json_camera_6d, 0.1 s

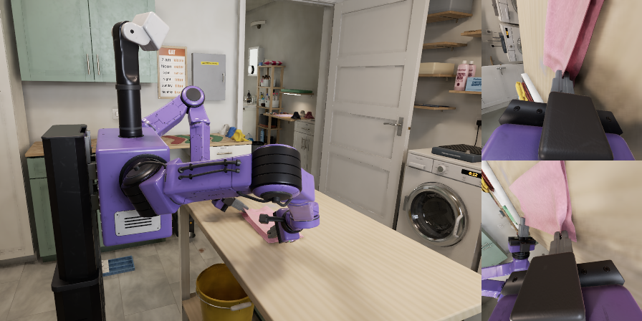R 104 238 1075, -34 44 83, 16 90 -41, 2. L 13 185 1282, 75 50 43, -55 83 0, 2. Base. Camera 1357, 2 -97 -24
{"right": {"position": [0.104, 0.238, 1.075], "rotation": [0.928, 0.002, 0.373, 0.162, 0.898, -0.409], "gripper": 0.002}, "left": {"position": [0.013, 0.185, 1.282], "rotation": [0.363, 0.236, -0.901, -0.550, 0.835, -0.003], "gripper": 0.002}, "base": [0.000, 0.000, 0.000]}

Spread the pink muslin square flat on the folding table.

{"right": {"position": [0.100, 0.235, 1.075], "rotation": [0.928, 0.002, 0.373, 0.163, 0.898, -0.408], "gripper": 0.000}, "left": {"position": [0.016, 0.181, 1.282], "rotation": [0.363, 0.236, -0.901, -0.550, 0.835, -0.003], "gripper": 0.000}, "base": [0.000, 0.000, 0.000]}
